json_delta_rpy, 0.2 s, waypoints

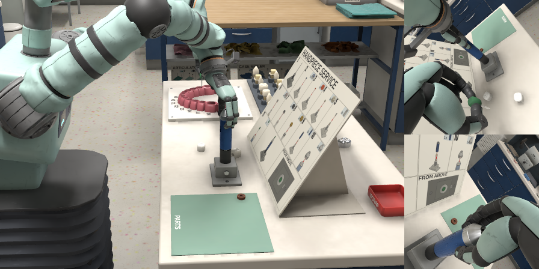R 497 -81 143, 0 0 -100, 29 -96 0, 22, tips 11 22 104, 20 56 105, 5 57 105. L 455 130 184, 0 0 -100, -34 94 0, 4, tips 15 -27 90, 16 -48 92, 5 -38 54. Base. Camera 367 -1280 642, 6 91 -40, 100 -6 0

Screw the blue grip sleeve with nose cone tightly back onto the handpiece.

{"right": {"position": {"x": -1.0, "y": -0.5, "z": -0.5}, "rotation": {"roll": -0.1, "pitch": -0.1, "yaw": -53.1}, "grip": 0.09, "thumb": {"thumb_x": 4.2, "thumb_y": 14.9, "thumb_z": -4.0}, "index": {"index_x": -1.2, "index_y": -6.5, "index_z": -1.7}, "middle": {"middle_x": -0.1, "middle_y": -6.7, "middle_z": -2.3}}, "left": {"position": {"x": 0.1, "y": -1.2, "z": 0.2}, "rotation": {"roll": -0.2, "pitch": -0.2, "yaw": 0.4}, "grip": 0.00, "thumb": {"thumb_x": 0.3, "thumb_y": -3.1, "thumb_z": -1.0}, "index": {"index_x": 0.3, "index_y": 4.3, "index_z": -2.3}, "middle": {"middle_x": 0.0, "middle_y": 1.0, "middle_z": 1.3}}, "base": {"forward": 0.0, "left": 0.1, "turn_left": 0.0}}
